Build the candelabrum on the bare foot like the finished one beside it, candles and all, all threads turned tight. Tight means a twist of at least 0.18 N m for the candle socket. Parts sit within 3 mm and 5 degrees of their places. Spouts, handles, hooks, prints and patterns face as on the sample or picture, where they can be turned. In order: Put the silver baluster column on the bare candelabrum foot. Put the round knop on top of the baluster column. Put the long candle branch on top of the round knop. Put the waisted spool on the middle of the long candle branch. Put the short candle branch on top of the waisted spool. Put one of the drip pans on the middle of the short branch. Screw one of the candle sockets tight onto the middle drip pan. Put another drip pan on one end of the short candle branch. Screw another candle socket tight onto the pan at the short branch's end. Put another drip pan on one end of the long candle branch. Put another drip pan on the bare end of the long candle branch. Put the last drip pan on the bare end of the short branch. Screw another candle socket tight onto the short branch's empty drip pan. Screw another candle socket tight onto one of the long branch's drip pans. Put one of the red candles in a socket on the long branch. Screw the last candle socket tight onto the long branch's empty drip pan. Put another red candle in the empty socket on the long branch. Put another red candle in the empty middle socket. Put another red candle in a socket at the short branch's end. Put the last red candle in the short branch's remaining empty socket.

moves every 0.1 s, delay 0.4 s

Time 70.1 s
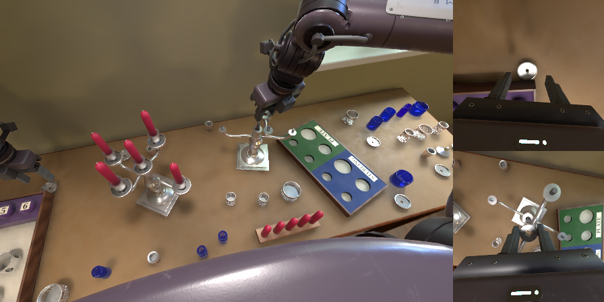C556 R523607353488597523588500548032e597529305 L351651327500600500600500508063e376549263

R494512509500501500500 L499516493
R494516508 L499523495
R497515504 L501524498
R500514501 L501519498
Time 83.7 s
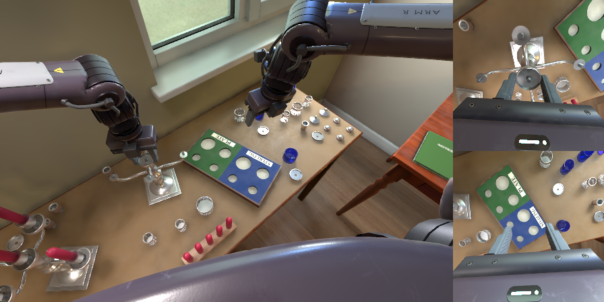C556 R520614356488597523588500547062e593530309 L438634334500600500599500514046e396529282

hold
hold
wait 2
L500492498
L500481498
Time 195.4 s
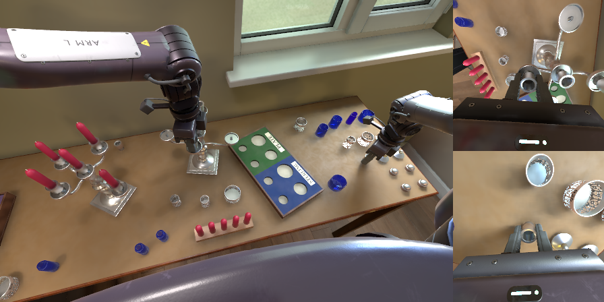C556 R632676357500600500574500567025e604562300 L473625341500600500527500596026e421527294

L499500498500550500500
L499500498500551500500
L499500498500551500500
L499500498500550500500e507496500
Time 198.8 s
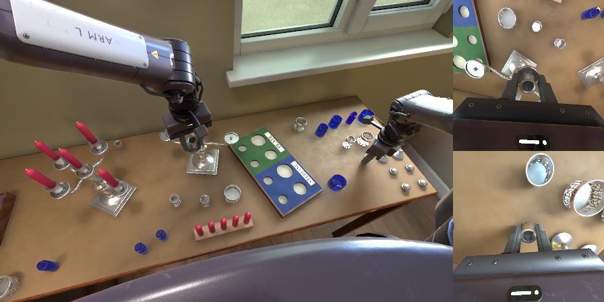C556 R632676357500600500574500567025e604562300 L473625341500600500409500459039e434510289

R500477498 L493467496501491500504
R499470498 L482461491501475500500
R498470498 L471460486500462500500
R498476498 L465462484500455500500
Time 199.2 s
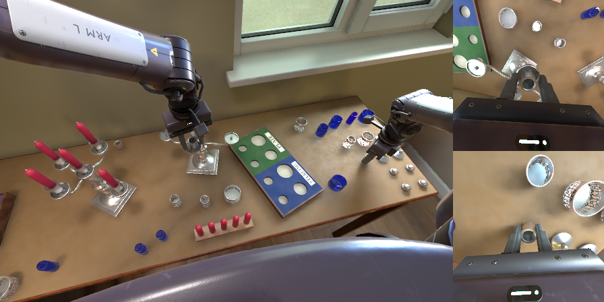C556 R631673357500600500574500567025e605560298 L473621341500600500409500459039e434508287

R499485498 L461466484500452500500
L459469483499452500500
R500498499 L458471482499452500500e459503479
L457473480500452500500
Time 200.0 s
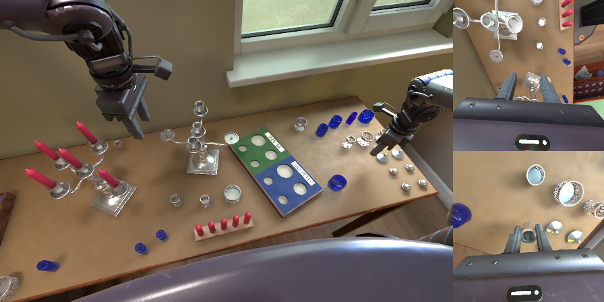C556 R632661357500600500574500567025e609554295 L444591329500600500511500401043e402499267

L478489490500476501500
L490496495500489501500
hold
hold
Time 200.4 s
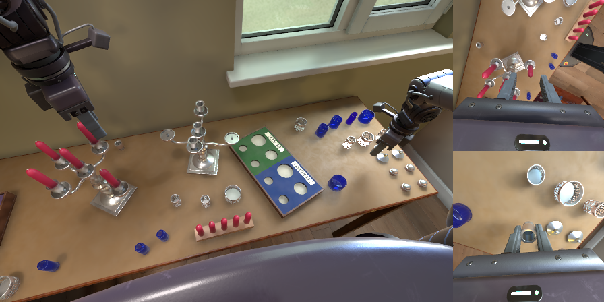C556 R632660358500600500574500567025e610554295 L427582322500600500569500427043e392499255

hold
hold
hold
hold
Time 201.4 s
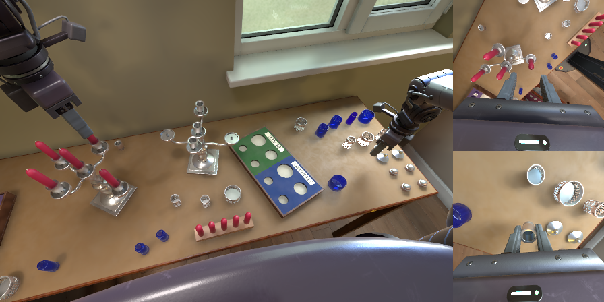C556 R632660357500600500574500567025e610554295 L424581321499600500575501434043e391500254

B499520469
L497500497500500499500 B499528458
B499536447
R498497498 B500542439
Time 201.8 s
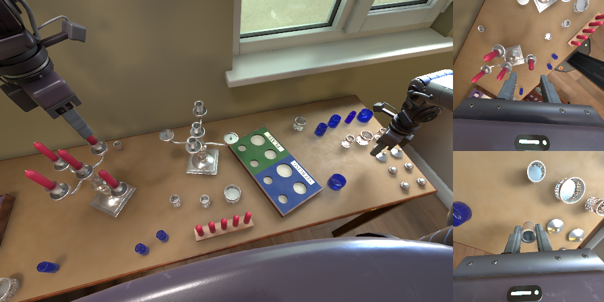C556 R631661357500600500574500567025e609554295 L424581321499600500575501434043e390500253

B500546432
L499500500 B500548428
B500549426
B500549426
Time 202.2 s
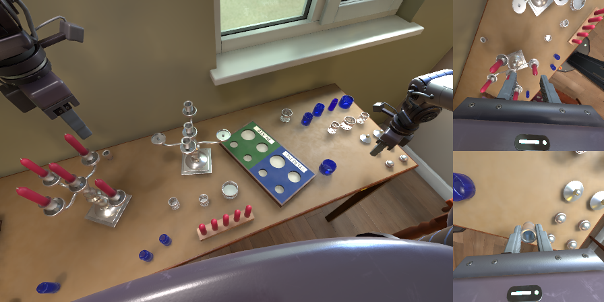C556 R631660357500600500574500567025e609554295 L423581321500600500575500434043e390500253

B500547429
B500544433
B500540440
B500534449
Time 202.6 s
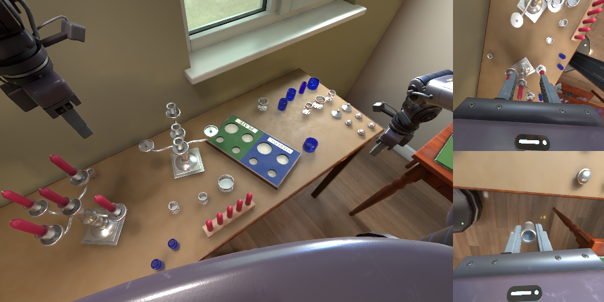C556 R632660358500600500574500567025e610554295 L424581321500600500575500434043e391500254

B500527459
B500519471
B499511483
hold
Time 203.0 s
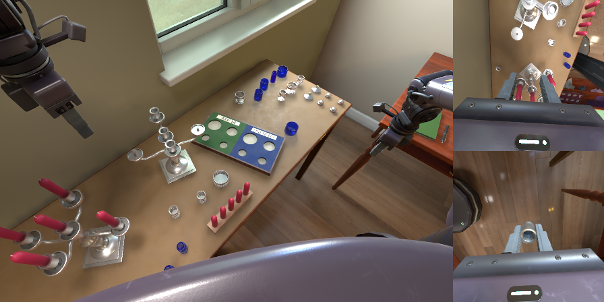C556 R632660358500600500574500567025e610554296 L424581321500600500575500434043e391500254

hold
hold
hold
hold
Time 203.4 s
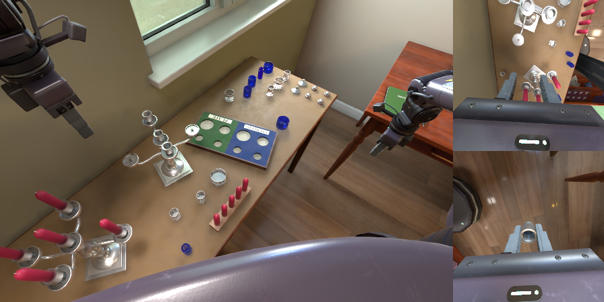C556 R632660358500600500574500567025e610554295 L424582321500600500575500434043e392500254

hold
hold
hold
hold
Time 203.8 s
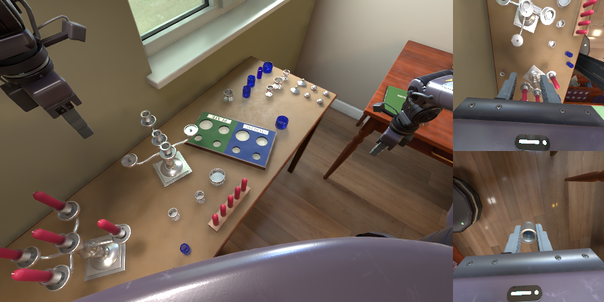C556 R632661357500600500574500567025e609554295 L424581321500600500575500434043e390500253

R485490500500494500500 L488500497500487500500
R469480501500488500500 L475503495500473500500
R455473501500484500500 L467510493500463500500
R446471501500481500500 L465518493500457500500
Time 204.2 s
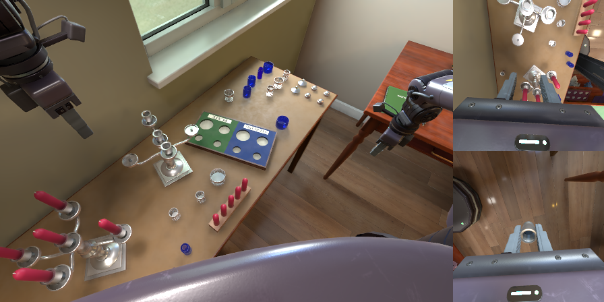C556 R632660357500600500574500567025e610554295 L424581321500600500575500434043e391500254

R441472502500479500500 L467525494500456500500e484518496
R440476503500479500500 L471528495500456500500e486518496
R440479503500479500500 L474529495501455500500e487519497
R440480502499479500500 L475530495500455501500
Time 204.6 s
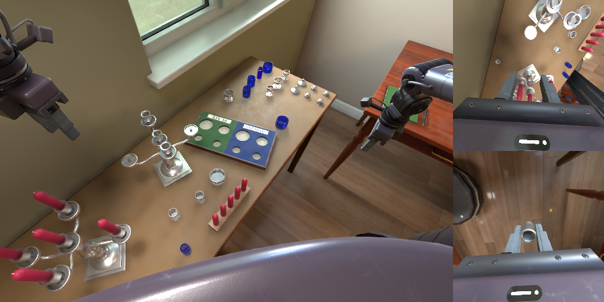C556 R614650359500600500556500583025e613549291 L412586319500600500598500481043e384506250

R439481502500479500500 L475531495500456501500
R438483502500479501500 L476533495501456500500
R437485503500479501500e473489528 L477534495501455500500
R437486503500479500500 L478534495500455500500e494517503
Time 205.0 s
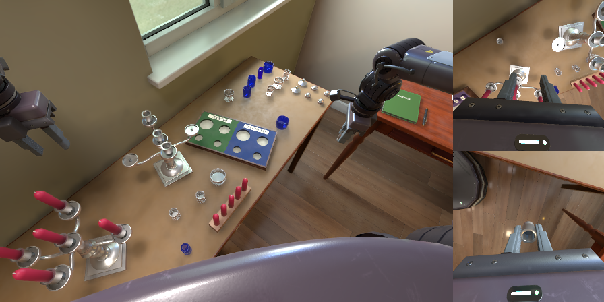C556 R588641361500600500527500596025e610545295 L400599318500600500588500547043e378514248

R437487503500479500500 L479534496500455500500
R437489502500479500500 L481534496500455500500e493524503
R437490502500478500500e457488527 L482535496500455500500e493526502
R437491503500478501500e452485525 L482535496500456501500e495523503
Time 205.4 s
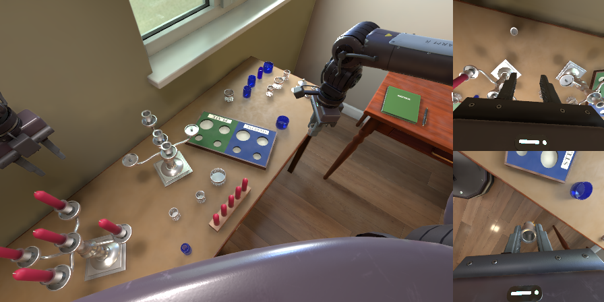C556 R561634363500600500494500600025e601541305 L390614316500600500538500592043e373523247

R438491503500479501500 L483535496500456501500e496523503
R438492503500479500500 L484535496501455500500
R438494503500479500500 L485535497501455500500
R437494503500479501500 L485535497500455500500e500523507
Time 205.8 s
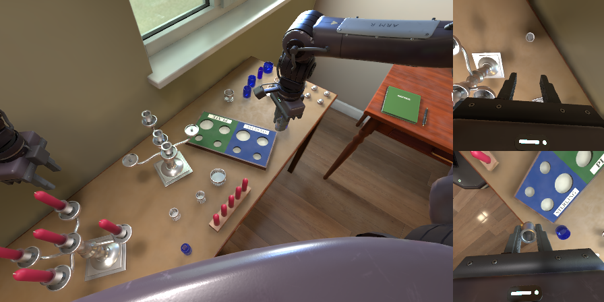C556 R533630364500600500462500592025e584536316 L381630315500600499471501596043e370534247

R437495503500479501500e438496506 L486536497500455500500
R438497503501479500500e433494500 L487536497500456501500
R440497503501479500500e432500495 L489533497500459501500
R444499502500481500500e435508490 L491529497501465500500
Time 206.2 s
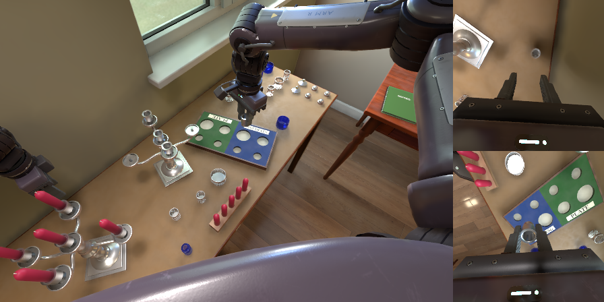C556 R505627367500600500434500575025e561533323 L374646314500600500417501556043e369543247

R455500501500485501500 L496516498501479500500
R469502500501489501500
R486501500501494501500 L502497500
hold
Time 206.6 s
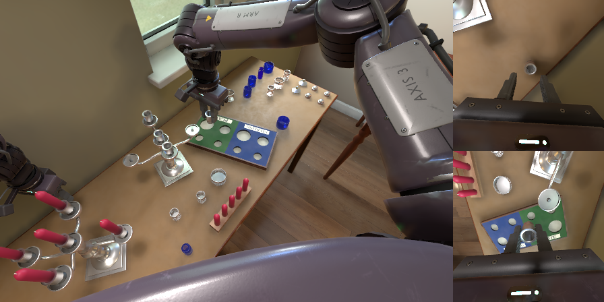C556 R478627368501600499414501552025e533533322 L369662313500600500400500497043e371551250

R503499499
hold
hold
hold
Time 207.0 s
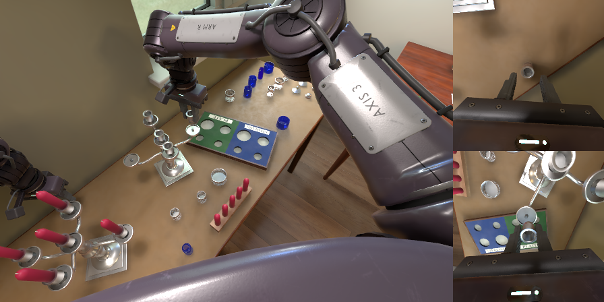C556 R469627369500600500409500542025e524535319 L369663313500600500400500491043e371552250

R503500498 L502499499
R505501498 L503499499
hold
hold
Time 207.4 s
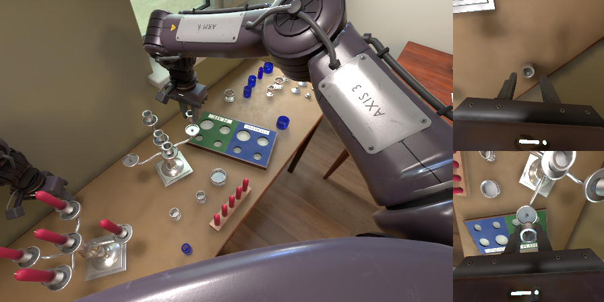C556 R469627369500600500409500542025e523535319 L368663313500600500400500492043e371552250

hold
hold
R499505493 L501508499
R498511488 L501517499
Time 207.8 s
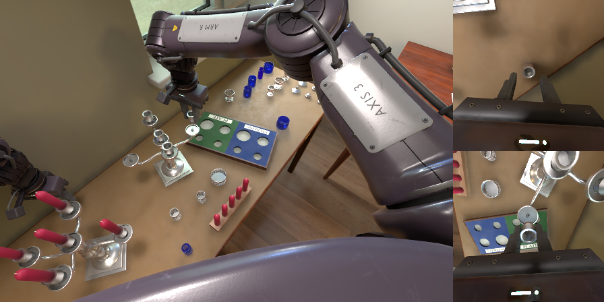C556 R470628369500600500409500542025e524535319 L369663313500600500400500492043e370552250

R499513491 L502522499
R501512497 L501522499
R502511498 L501518499
R502509498 L501512499
R502505499 L501505499
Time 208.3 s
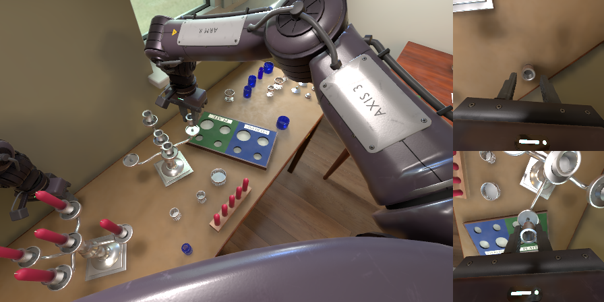C556 R469631366500600500409500542025e524537320 L369668313500600500400500492043e372555253

R501501498
hold
L501499499500500500460
L501499499500500500460
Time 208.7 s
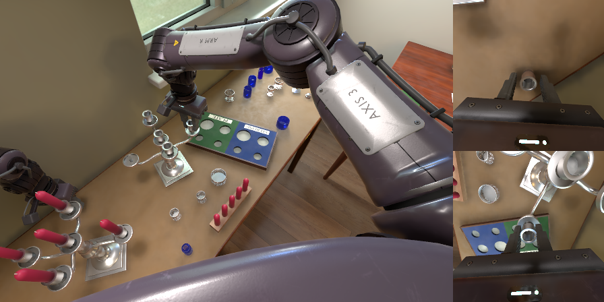C556 R469636366500600500409500542025e524539320 L369676313500600500400500492043e373558255

L501499499500500501460
hold
L501498499500500500500
L501498499500500500471
hold
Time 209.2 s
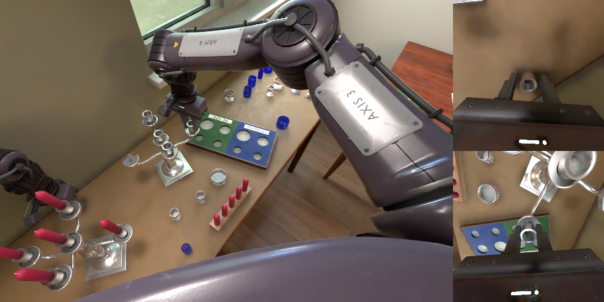C556 R469636366500600500409500542025e524539320 L369676313500600500400500492043e373558255

hold
hold
hold
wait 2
R501500499500523500500
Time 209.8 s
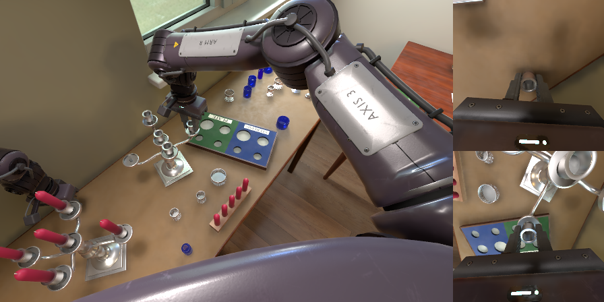C556 R469636366500600500409500542025e524539320 L369676313500600500400500492026e373558255

R501500499500546500500
R501500499500554500500
R501500499500555500500
R502500499500555500500
R502500499500555501500e497508499
R502500498500555500500e496503498 Le502502503
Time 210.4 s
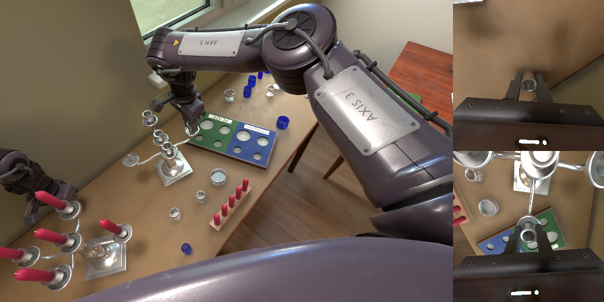C556 R468636366500600500444500583025e524543320 L369676313500600500400500492026e373558255

R502500498500555500500e496502499
R502500498500555500500e496503499
R502500498500555500500
R502500498500554500500e495503499
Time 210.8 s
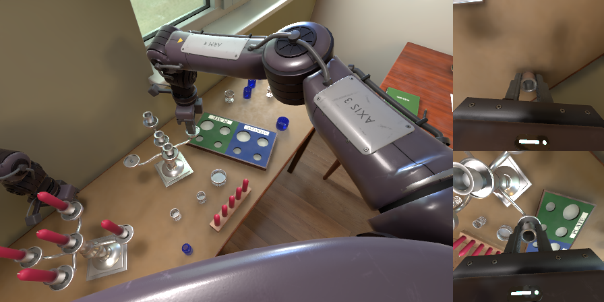C556 R469638366500600500524500597025e524547321 L369677313500600500400500492026e373559255

R502500498500554500500e494500498
R502500498500554500500
R502500498500555500500e495504499
R502500498500555500500e495500499
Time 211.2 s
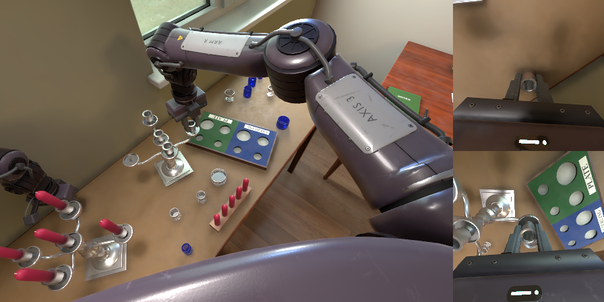C556 R469636366500600500588500547025e525546321 L369676313500600500400500492026e373558255

R501500498500555500500e494501499
R501500498500555500500e494503499
R501500498500554500500e494503499
R501500498500554500500e494503499
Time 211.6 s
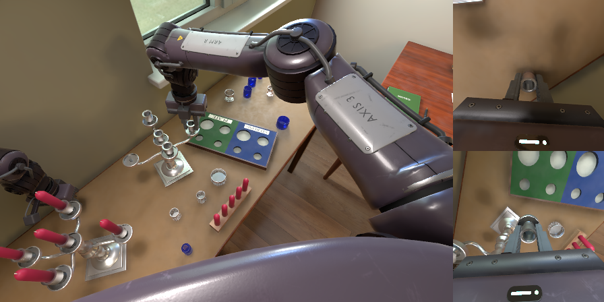C556 R469636366500600500594500467025e525546321 L369675313500600500400500492026e373558255

R501500498500554500500e494503499
R501500498500555500500e494503499
R501500498500555500500e494502498
R501500498500555500500e494502498
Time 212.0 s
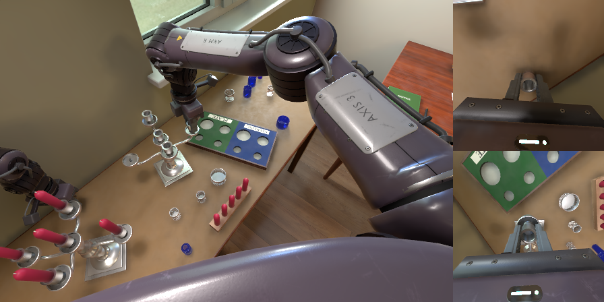C556 R469636366500600500540500408025e525546321 L369675313500600500400500492026e373558255

R501500498500554500500e494502498
R501500498500554500500e494502498
R501500498500554500500
R501500498500555500500e494504498
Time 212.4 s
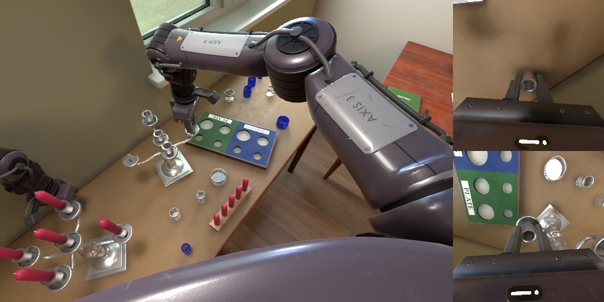C556 R469636366500600500458500409025e525546321 L369676313500600500400500492026e373558255

R501500498500551500500
R501500498500531500500
R501500498500511500500
hold
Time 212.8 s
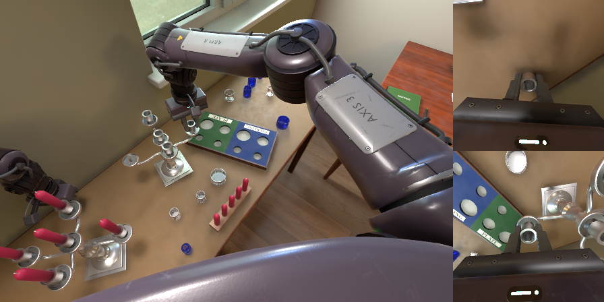C556 R469636366500600500405500469025e525547321 L369676313500600500400500492026e373559255

hold
R501500498500500500510
R501500498500500500509
hold
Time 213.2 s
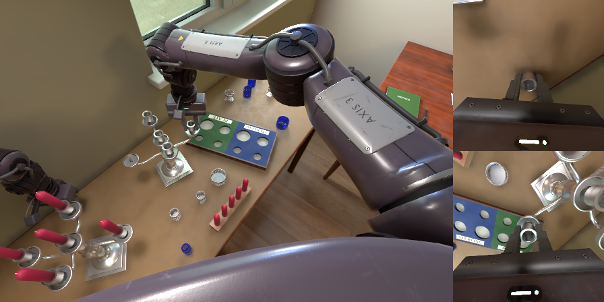C556 R469637366500600500400500497025e525548321 L369676313500600500400500492026e373559255

hold
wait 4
R503499499500496500500
R503499499500477500500
R503499499500458500500
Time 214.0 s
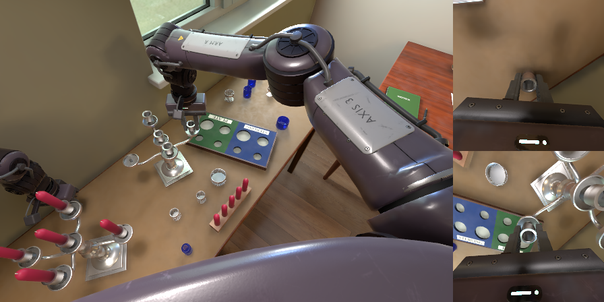C556 R468637366500600500400500497034e524548321 L369676313500600500400500492026e373559255

R502498498500450500500e493489497
R502498498500448500500
R503499498500448500500 L501499499
R502499499500448501500
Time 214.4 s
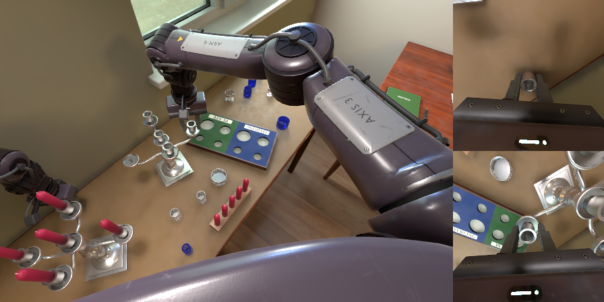C556 R469637366500600500407500464034e524547321 L369676313500600500400500492026e373559255

R502499499500448501500
R502499499500448500500e493498497
R502500498500448500500e494502498
R502500498500448500500e497505500
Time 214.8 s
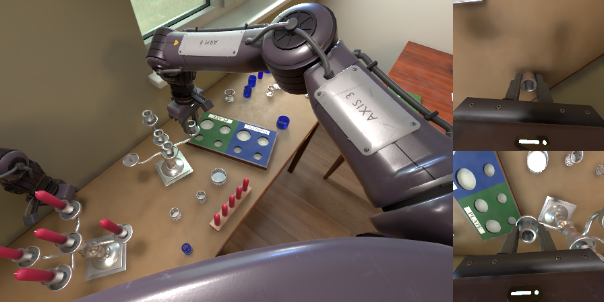C556 R469636366500600500460500408034e524541320 L369676313500600500400500492026e373558255

R502499499501448500500
R502499499500448500500e496503499
R502499498500447500500e496505499
R502500498500448500500e496504499
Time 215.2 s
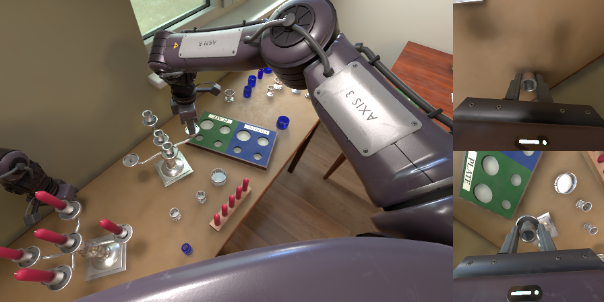C556 R469636366500600500537500407034e524540320 L369676313500600500400500492026e373559255

R502499499500448500500e496504499
R501499499500448500500e497504500
R502499498500447500500e496503499
R502499498500447500500
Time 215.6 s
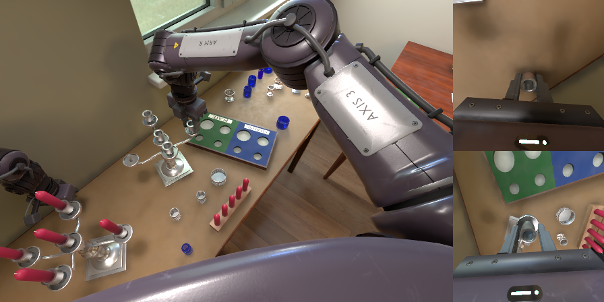C556 R469636366500600500592500462034e523539320 L369676313500600500400500492026e373558255

R502500498500448500500e495503498
R501499499500448500500e497506500
R502499499500448500500e496504499
R502499499500448500500e496503499
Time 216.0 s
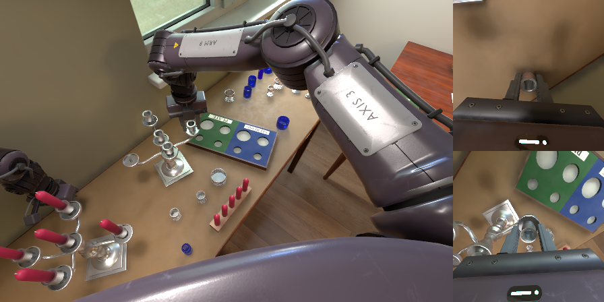C556 R469637366500600500592500540034e523539320 L369676313500600500400500492026e373559255

R502500498499448500500e496502499
R502499499499448500500e494502498
R501499499500447500500e497505500
R502499498500447501500
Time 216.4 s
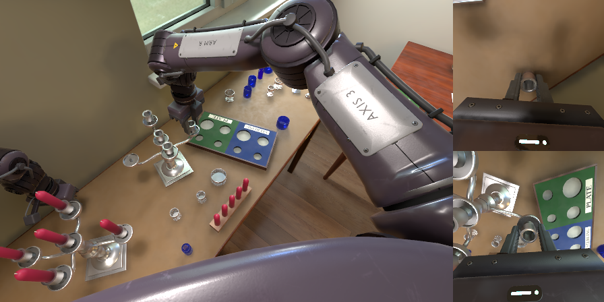C556 R469636366500600500536500593034e523539320 L369676313500600500400500492026e373558255

R502500498500448500500
R502499499500452500500
R502499498500470500500
R502499499500490500500
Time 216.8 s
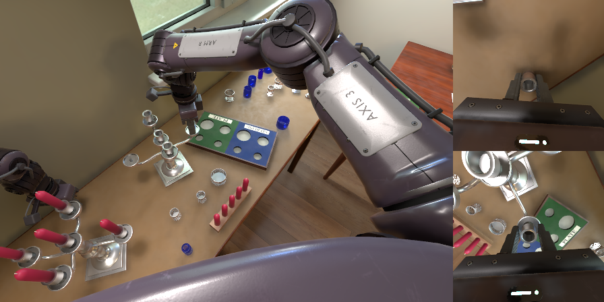C556 R469636366500600500458500591034e524539320 L369676313500600500400500492026e373558255

hold
R502499499500500500466
hold
hold
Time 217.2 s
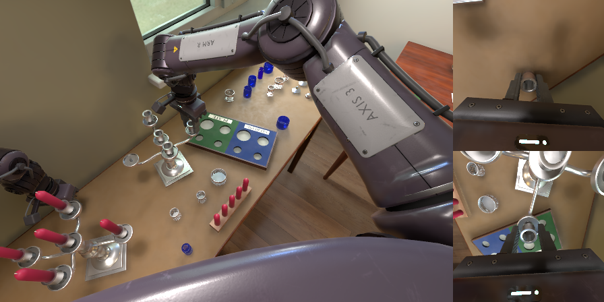C556 R469636366500600500421500562034e522535319 L369676313500600500400500492026e373558255

hold
hold
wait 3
R502499499500504500500
R502499499500523500500
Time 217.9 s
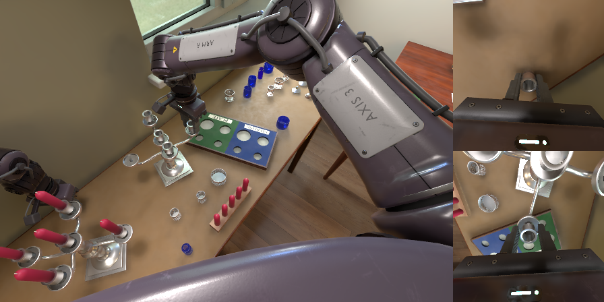C556 R469636366500600500421501562029e522535318 L369676313500600500400500492026e373558255

R502499499500544500500
R502499499500553500500
R502499499500554500500
R502499498500554500500
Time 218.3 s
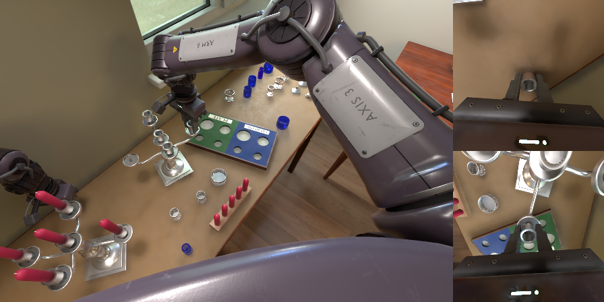C556 R469636366500600500426500567025e522536319 L369676313500600500400500492026e373558255

R502499498500555500500
R502499498500554500500
R502499498500554500500
R502499498500554500500e496509500
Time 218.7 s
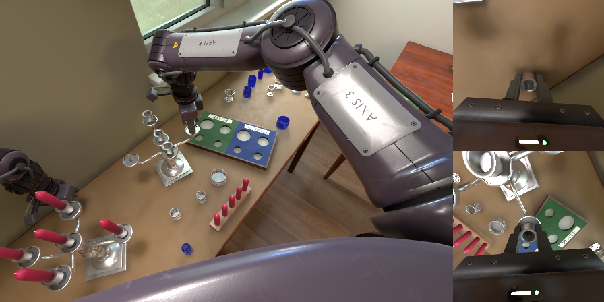C556 R469636366500600500496500600025e524542320 L369676313500600500400500492026e373558255

R502499498500555500500e495504498
R502499498500554500500e495502499
R502499497500554500500e493500497
R502499497500555500500e492501498 Le501501505
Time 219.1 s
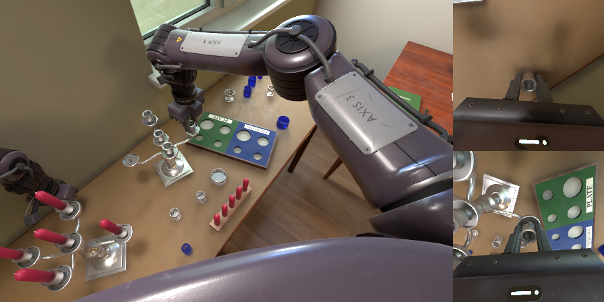C556 R469636366500600500571500570025e525546321 L369676313500600500400500492026e373558255

R502499497500555500500e494502498
R502499497500554500500e493504497 Le500503502
R501500498500554500500e493501496
R501499498500554500500
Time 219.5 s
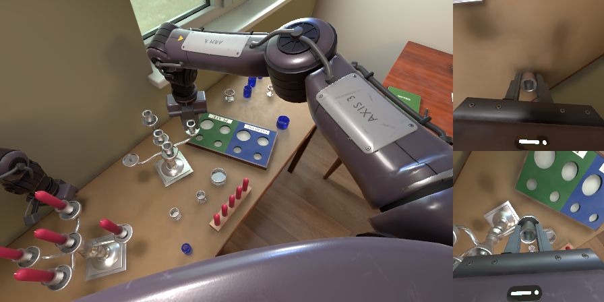C556 R469638366500600500600500495025e525547321 L369677313500600500400500492026e373560255

R501499498500555500500e494503498
R501499498500555500500e493500497
R501499498500554500500e493501497
R501499498500555500500e493502497
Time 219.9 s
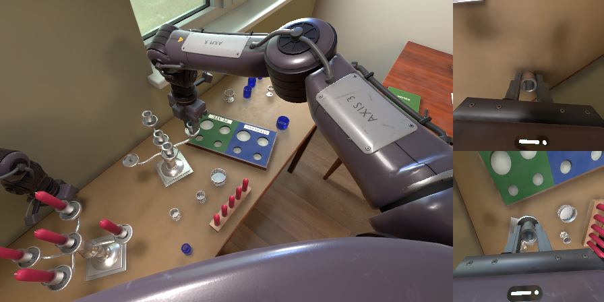C556 R469636367500600500564500423025e525547321 L369676313500600500400500492026e373558255

R501499498500555500500
R501499498500554500500e494504499
R501499499500554500500e492499497
R501499499500555500500e492501498
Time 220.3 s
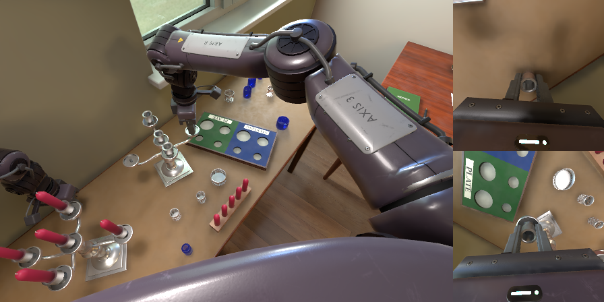C556 R469637366500600500487500401025e525547321 L369676313500600500400500492026e373559255

R501499499500555500500
R501499499500555500500e494509497
R501500499500551500500
R501499499500531500500
